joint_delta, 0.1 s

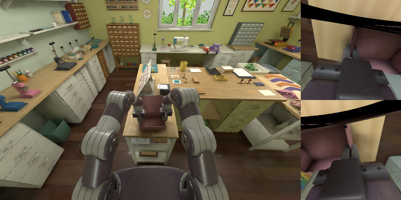R joints -9 51 3 89 0 37 6, 519 -118 60, 1 0 -100, 3 -100 0, 10. L joints -12 44 20 78 0 38 14, 512 90 51, 1 0 -100, 3 -100 0, 10. Torso joints 770. Base. Camera 21 1 769, 72 0 -70, 0 -100 0

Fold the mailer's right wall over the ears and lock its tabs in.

R501505499494496505499490 L500515504494499494500498 T499 B500500500
